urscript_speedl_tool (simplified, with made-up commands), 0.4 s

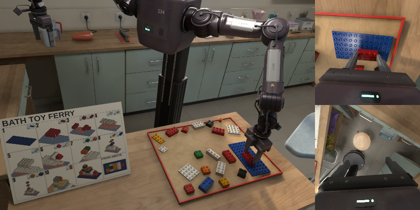R -509 416 1067, 0 100 0, -80 0 61, 110. L 476 726 696, 0 100 0, 30 0 -95, 57. Base. Camera 779, 5 57 82, 100 -8 0

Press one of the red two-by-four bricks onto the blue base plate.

right: speedl(in_tool([-0.001, 0.003, 0.001, 0.00, 0.00, 0.00]), a=5)
right: rq_move(0)
left: speedl(in_tool([0.000, -0.003, -0.003, 0.00, 0.00, 0.00]), a=5)
left: rq_move(137)
set_base([0.000, 0.000, 0.000])
